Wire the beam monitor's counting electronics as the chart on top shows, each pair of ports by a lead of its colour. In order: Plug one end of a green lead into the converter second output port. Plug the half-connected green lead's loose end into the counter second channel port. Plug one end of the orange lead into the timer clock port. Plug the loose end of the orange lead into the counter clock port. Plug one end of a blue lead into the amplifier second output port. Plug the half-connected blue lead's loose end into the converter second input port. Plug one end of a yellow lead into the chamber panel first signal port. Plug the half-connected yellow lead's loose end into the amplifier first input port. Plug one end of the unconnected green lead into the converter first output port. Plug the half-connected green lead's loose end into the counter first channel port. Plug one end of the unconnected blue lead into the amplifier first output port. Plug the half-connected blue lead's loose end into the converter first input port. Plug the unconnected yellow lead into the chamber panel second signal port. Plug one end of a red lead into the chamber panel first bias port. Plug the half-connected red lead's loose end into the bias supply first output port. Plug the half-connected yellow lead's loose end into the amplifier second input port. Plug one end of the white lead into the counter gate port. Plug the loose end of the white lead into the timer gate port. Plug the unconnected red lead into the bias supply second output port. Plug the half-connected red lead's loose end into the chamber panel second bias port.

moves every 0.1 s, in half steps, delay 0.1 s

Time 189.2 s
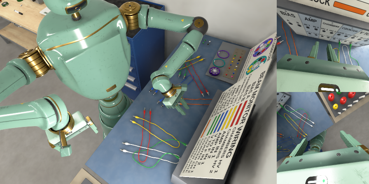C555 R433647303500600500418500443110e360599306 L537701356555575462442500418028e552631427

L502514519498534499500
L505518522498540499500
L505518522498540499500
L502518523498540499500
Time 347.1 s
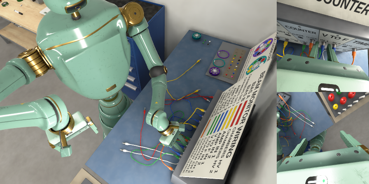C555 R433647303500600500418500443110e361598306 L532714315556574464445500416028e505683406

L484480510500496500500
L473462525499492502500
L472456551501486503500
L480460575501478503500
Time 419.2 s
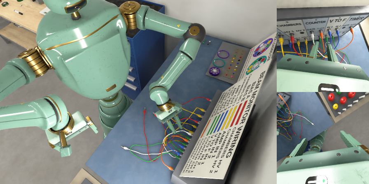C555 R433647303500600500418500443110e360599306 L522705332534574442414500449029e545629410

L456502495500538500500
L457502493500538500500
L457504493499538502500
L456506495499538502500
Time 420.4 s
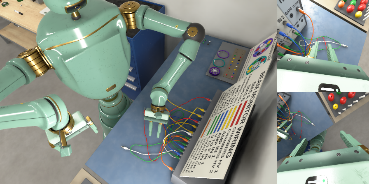C555 R433647303500600500418500443110e360599306 L493711328478574436405500532029e542625404

L458516496500538500504
L459518498502538501500
L459518498500538500500
L458520496500538500497
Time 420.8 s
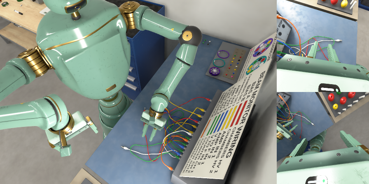C555 R433647303500600500418500443110e360598306 L484715327461574445418500558033e537624397

L458522496500538500500
L460524497500538500500
L461524499502538501500
L459524498502538501500
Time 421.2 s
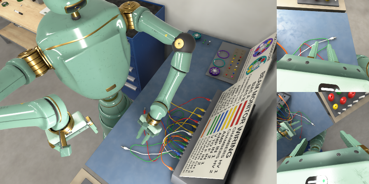C555 R433647303500600500418500443110e360598306 L476720325448573456436500577030e531625390

L459524498500538500500
L460524497500538500504
L460524497500536500500
L457528497500536500500e457544480
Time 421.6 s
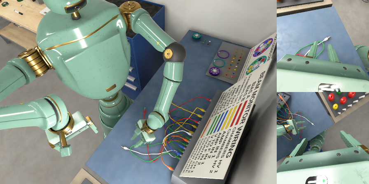C555 R433647303500600500418500443110e360598306 L467725325438573473460500592034e521629382

L459534498500536500500e458560485
L463542498500530500500e458568491
L470546499500524500500e457570497
L483534499500514500503e471550502
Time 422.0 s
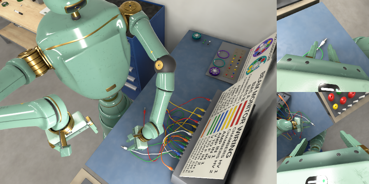C555 R433647303500600500418500443110e360598306 L458735324432573491486500599034e509645379

L494518499e488524503
L497504501500500500497e499508502
L499500502
hold
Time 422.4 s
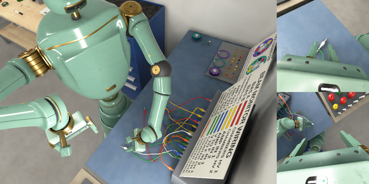C555 R433647303500600500418500443110e360599306 L457737324432573492488500599032e508648379

hold
L500498500
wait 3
L497502501500500500503
L496504500499502497500
L494506499499502497496
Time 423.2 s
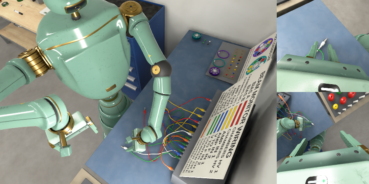C555 R433647303500600500418500443110e360599306 L457738324432573492488500599035e507648379

L494506499501502498500e492512503
L493506501501504498500e492514503
L493506501e493512501
L491506500e493510501
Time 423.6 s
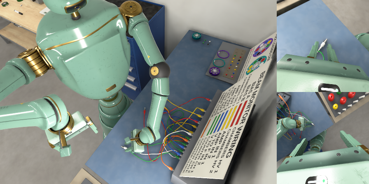C555 R433647303500600500418500443110e360599306 L456739323433574494491500600029e506651379

L491506500e493510501
L491506500498502499500e494512504
L493506501e495512502
L493506501e495510502
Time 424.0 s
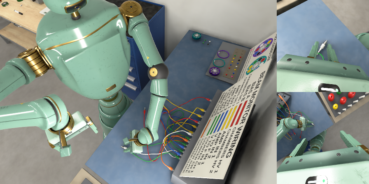C555 R433647303500600500418500443110e360598306 L454740323433574494492500600029e504653380

L492506498e495510502
L494506499e494512504
L496506500e496512505
L497508501e496512505
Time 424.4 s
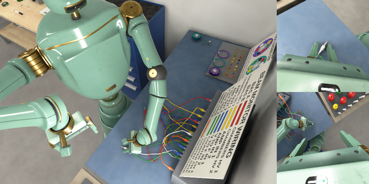C555 R433647303500600500418500443110e360598306 L452742323433574494492500600029e503656380

L499508502e496512505
L499508502e496510505
L500500500e501498498
hold
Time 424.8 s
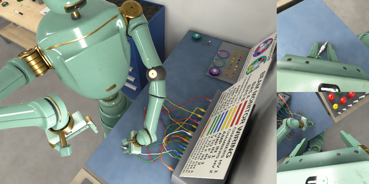C555 R433647304500600500418500443110e360599306 L452743323433574494492500600029e502657381

hold
hold
hold
hold
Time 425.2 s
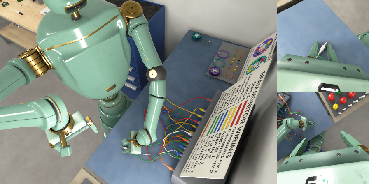C555 R433647303500600500418500443110e360599306 L452743323433574494492500600029e503656381

L499500502500500500471
hold
hold
hold
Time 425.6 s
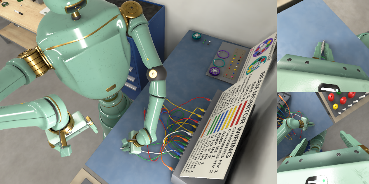C555 R433647303500600500418500443110e360599306 L452743323433574494492500600012e503656381

hold
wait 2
L500474500500492500500
L503450499500482500500
L513442495500474500500
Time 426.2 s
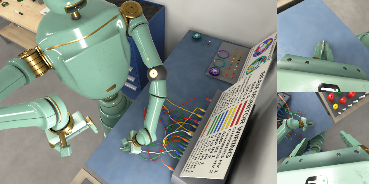C555 R433647303500600500418500443110e360599306 L452739323434575491487500599011e509651381

L520448494500468500500
L527456490500464500500
L529464489500462500500
L532470488500462500500
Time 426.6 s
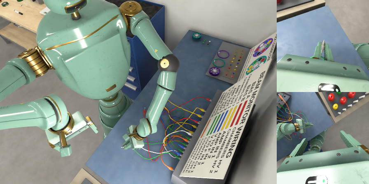C555 R433647303500600500418500443110e360599306 L457728321438575475463500593011e519639383

L535472488500462500500
L535472488500462500500
L532472488498462499500
L532474488498462499500
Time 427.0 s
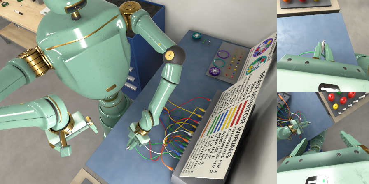C555 R433647303500600500418500443110e360599306 L464722319447575459438500579011e522629383

L533474487500462500500
L535474488500462500500
L534476489498462499500
L532478488498462499500e486462493
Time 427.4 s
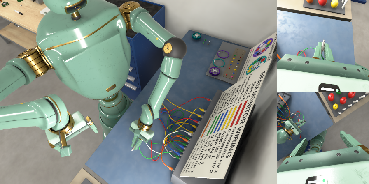C555 R433647303500600500418500443110e360599306 L472717316461574445418500558011e520618381

L532480488500462500500e482468492
L532482488500462500500e486476493
L532482488498462499500e493486497
L532484488498462499500e503490504
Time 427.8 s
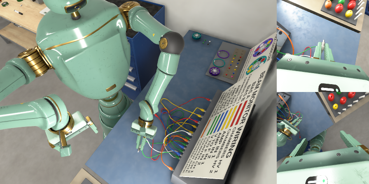C555 R433647303500600500418500443110e360599306 L479713314478574437405500532011e518613380

L534486489500462500500e506498505
L531488490500462500500e507508503
L531490490500460500500e513514506
L532490488498460499500e514522507
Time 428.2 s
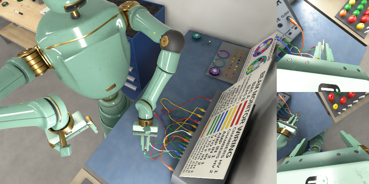C555 R433647304500600500418500443110e360599306 L486711312497575433400500504011e520614381

L532488488498462499500e513526506
L530492492500462500500e513536506
R499500502 L533494491500462500500e515540509
L534496489498460499500e510546507
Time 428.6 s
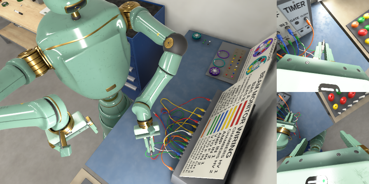C555 R433647303500600500418500443110e360598306 L493709310517575436403500475011e523621383

L531498490498460499500e505546504
L530496492498462499500e495532497
L532496493498462499500
L533496491498462499500
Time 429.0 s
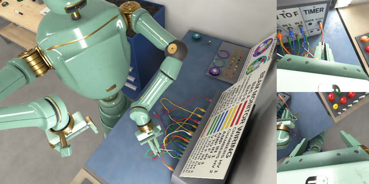C555 R433647303500600500418500443110e360599306 L501708308535575443415500448011e522628383

L534498489500462500500
L535502488500462500500
L537506487498462499500
L536518484498470499500
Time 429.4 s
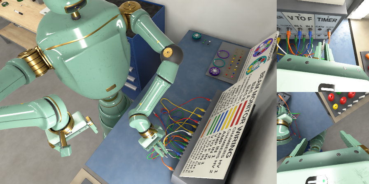C555 R433647303500600500418500443110e360599306 L508709305550575456433500426011e516631379

L534526483500480500500
L524522487500488500500
L510510493
hold
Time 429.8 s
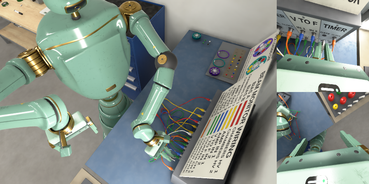C555 R433647303500600500418500443110e360599306 L515714302555575463445500417011e512636378

L500500500
hold
hold
L499498502
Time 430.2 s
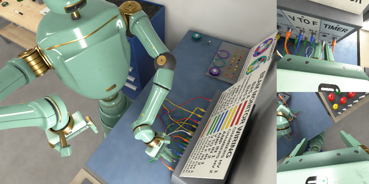C555 R433647303500600500418500443110e360599306 L515714302555575463444500417011e512637378

hold
hold
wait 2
L509500495500498500500
L518500491500496500500
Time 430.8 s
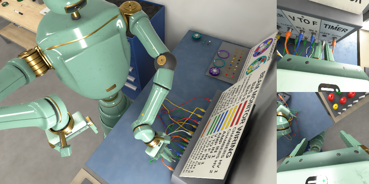C555 R433647303500600500418500443110e360599306 L515714302555575463444500417011e512637378

L516500490
L512500493
L511498492
L512498493498500499500
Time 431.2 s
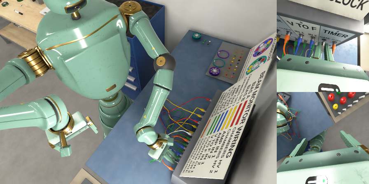C555 R433647303500600500418500443110e360599306 L518714300556575464446500416011e511638378

L515498492
L518498491
L518498491
L516498490
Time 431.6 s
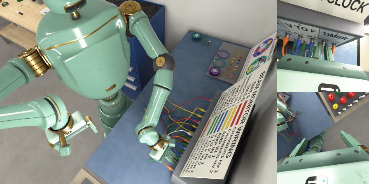C555 R432647304500600500418500443110e360599306 L519714299555575464446500416011e511638378

hold
hold
hold
L506498496
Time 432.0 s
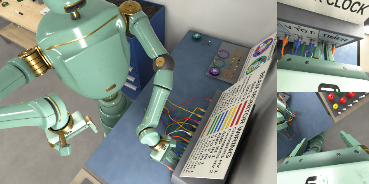C555 R433647304500600500418500443110e360599306 L520714299555575464446500416011e511639378

L503498499499500497517
L500498500
hold
hold
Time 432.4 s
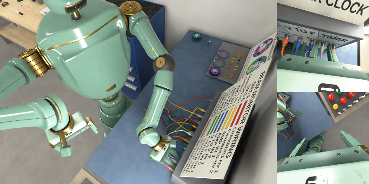C555 R433647303500600500418500443110e360599306 L520714299556575464446500416028e511639378

L498496504
L486480511500494500500e502480496
L475464521500486500500e499468493
L472462531499476502500
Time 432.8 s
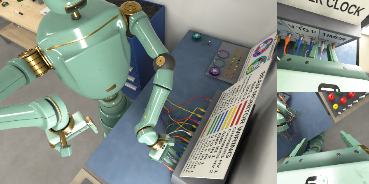C555 R433647303500600500418500443110e360599306 L517710301558575466450500414028e511635377

L476468537499466502500
L484480539501460503500
L488490539503460504500
L494496537503460504500
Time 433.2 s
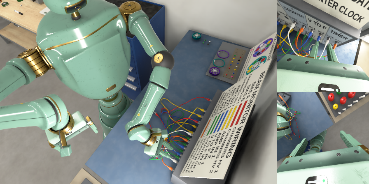C555 R433647303500600500418500443110e360599306 L513706309563576483474499403028e509632375

L496498538501460503500
L496500538500460504500
L496502538500460504500e484498492
L496502536501460503500
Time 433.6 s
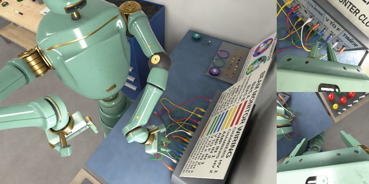C555 R433647303500600500418500443110e360599306 L512706317563578502503500400028e506632374

L498502537501460503500
L496504536500462504500
L496504536498462504500
L496504536498460504500
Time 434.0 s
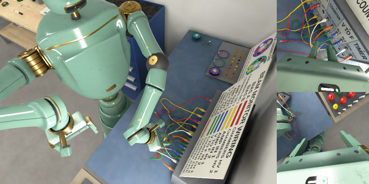C555 R433647303500600500418500443110e360599306 L511706323559579517529500404028e504632374

L498504537498460504500
L496506536498462504500
L496508536498462504500
L496510536498460504500
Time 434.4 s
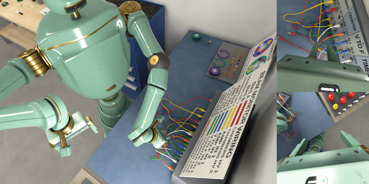C555 R433647303500600500418500443110e360599306 L510708332548581534558500419028e506633374

L496510536499460502500
L495512535499462502500
L495512535496462503500
L495514535496462503500
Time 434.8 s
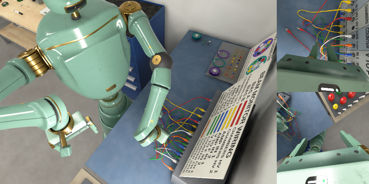C555 R433647303500600500418500443110e360599306 L509711339535582545579500439028e509633376

L497514534496462503500
L495516533496462503500
L495518533496462503500
L493520534496462503500
